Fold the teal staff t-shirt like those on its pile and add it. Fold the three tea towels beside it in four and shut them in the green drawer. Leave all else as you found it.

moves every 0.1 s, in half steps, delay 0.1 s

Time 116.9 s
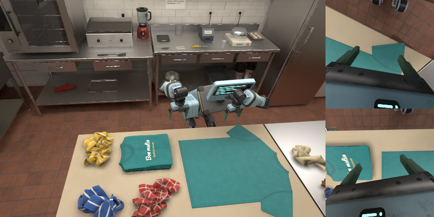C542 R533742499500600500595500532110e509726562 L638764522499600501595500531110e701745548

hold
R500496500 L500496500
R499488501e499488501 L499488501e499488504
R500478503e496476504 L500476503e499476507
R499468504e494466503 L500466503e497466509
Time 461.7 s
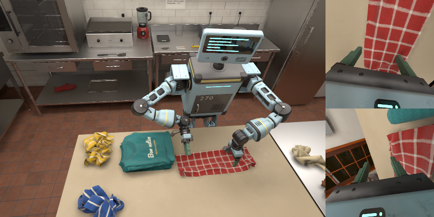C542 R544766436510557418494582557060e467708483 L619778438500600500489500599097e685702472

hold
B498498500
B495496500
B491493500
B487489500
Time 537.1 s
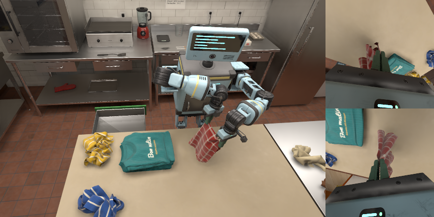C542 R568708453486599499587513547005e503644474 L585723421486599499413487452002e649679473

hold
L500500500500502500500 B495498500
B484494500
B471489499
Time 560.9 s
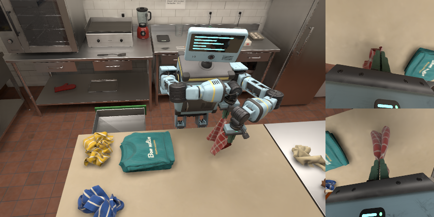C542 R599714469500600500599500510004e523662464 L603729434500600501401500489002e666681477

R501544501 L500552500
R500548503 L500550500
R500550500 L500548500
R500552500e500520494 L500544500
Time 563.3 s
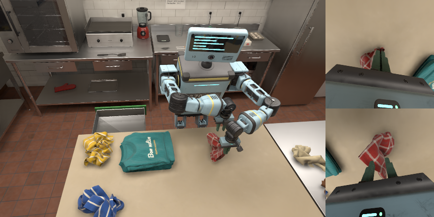C542 R599743470500600500599500510030e524676460 L603755434500600500401500489002e667694476

hold
R492486500498494496503 L503492503501506499500
R482470502500488492509 L506482503501510499500
R470456502501484484500 L510468504501516501500
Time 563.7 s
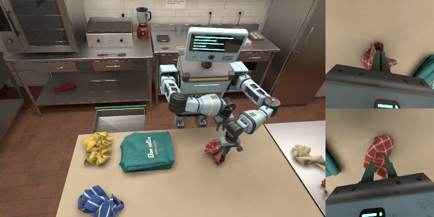C542 R598741470501600500599499512031e523676459 L603755434500600500400500491002e667694476

R462452502499478480500 L513460507501522501500
R459466494497474477500 L514450508499526499500
R460486487494472478500 L517444508497528497500
R460496484492472479500 L519442509497530497500
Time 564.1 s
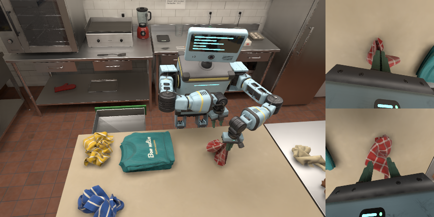C542 R591732470516599500595485528039e507675459 L606746435500600500400500507002e670690478

R460496484491472480500 L519438509494530497500
R460496484490472479500e416520516 L517436511494530497500
R460496484491472478500e416524522 L519434512496530496500
R460496484492470479500 L517434514496532496500
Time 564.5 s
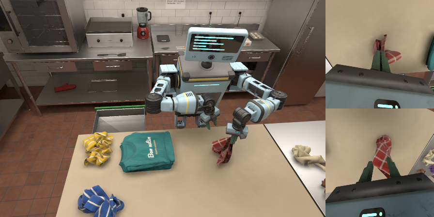C542 R582732466532595498583473549039e488680461 L610732437501600495404503529002e674683480

R463498484492470479500 L516434512496530496500
R466498487490472479500 L517436511496530496500
R467496488490472479500 L516436512496530499500e516466518
R471496489492472479500 L517438514496530499500
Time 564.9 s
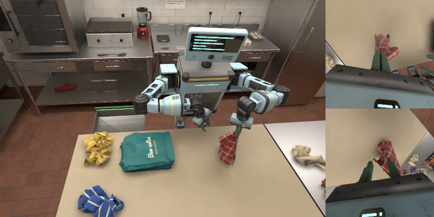C542 R573731463548588500565464568039e471687468 L614718440503600491414507551002e677676483

R476496491491472478503 L516444515496530496500
R479498491487474479500 L516448512496530496500
R483498489482476478504 L514450511496530496500
R487500488481480476500 L514454514496528493500e508466518
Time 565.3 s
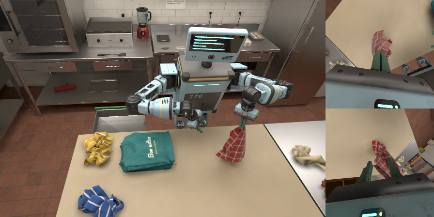C542 R567730461561579505543462582042e460694475 L617705443502599487428510569002e681670487

R488502486480482475503 L514454514496528493500e508456524
R490502485480482475500 L514454514496528493500e509466522
R490504482480482475504 L514458514497530494500e506470520
R492508479480482475500 L514460514497530494500e506472520
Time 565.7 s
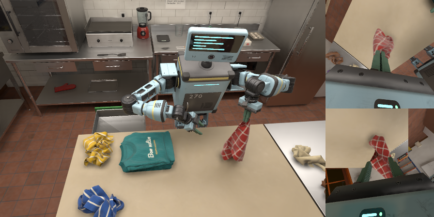C542 R565730458574567504523469592048e452700482 L620694446503598482446516582002e683662492

R495510479480482475503 L513460512496528493500e506474520
R497508477478482474500 L512458514496528493500e508476521
R498512479480482475503 L512464517497528492500e508474521
R501512479480482475500 L512466517496528493500e510480521
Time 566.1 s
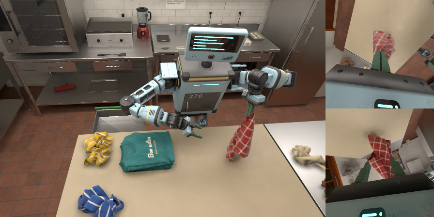C542 R563732453585552505505482598055e449707487 L623685449503598479466521592002e685657496

R505510480480482475500 L512466514496528493500e508480521
R505510486483486481500 L509474511498522496500e508484518
R504508490487490485500 L506484508500516497500
R501502493 L503490503499508499500
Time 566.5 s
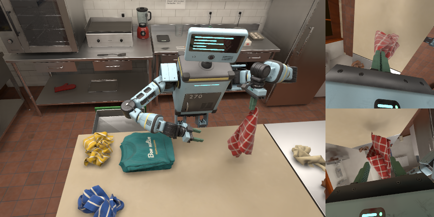C542 R564735449592538510491497600058e451716488 L626679452503597476486524596002e687653501

hold
L500498500
R500498500
hold
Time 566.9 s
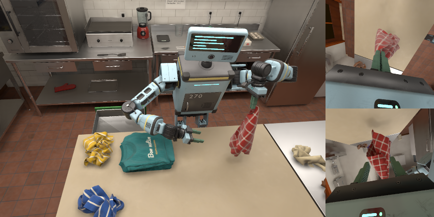C542 R564735448593534510489500599058e452718488 L626677452503597475490525596002e687652501

hold
hold
hold
hold
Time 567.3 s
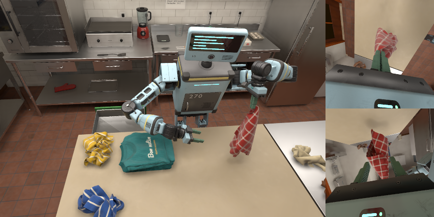C542 R564735448593535510489500599058e452718488 L626677452503597475490525596002e687652501

hold
hold
hold
hold
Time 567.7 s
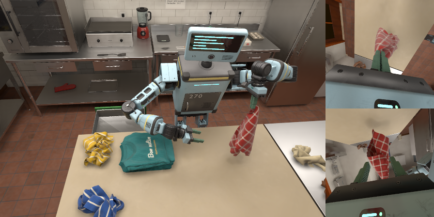C542 R564735448593535510489500599058e452718488 L626677452503597475490525596002e687652501

hold
hold
hold
hold
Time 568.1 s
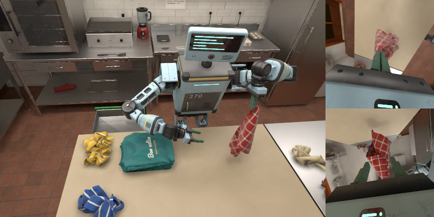C542 R564735448593535510489500599058e452718488 L626677452503597475490525596002e687652501

hold
hold
hold
hold
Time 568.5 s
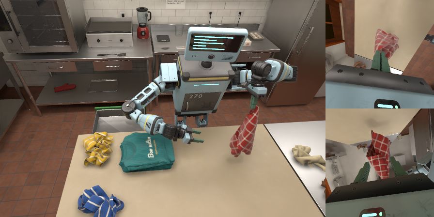C542 R564735448593535510489500599058e452718488 L626677452503597475490525596002e687652501

hold
hold
hold
hold
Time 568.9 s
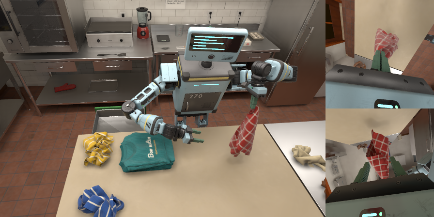C542 R564735448593535510489500599058e452718488 L626677452503597475490525596002e687652501

hold
hold
hold
hold
hold
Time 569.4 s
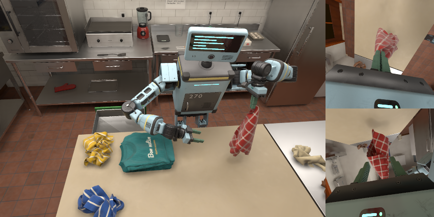C542 R564735448593535510489500599058e452718488 L626677452503597475490525596002e687652501

hold
hold
hold
hold
